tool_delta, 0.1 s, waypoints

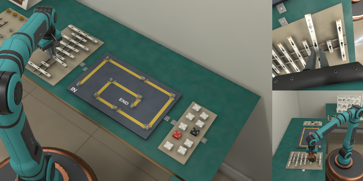R -323 1129 1107, 0 100 0, -65 0 -76, 13. Camera 1179, 5 78 63, 100 -7 0

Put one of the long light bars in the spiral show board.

R544479485500501538487
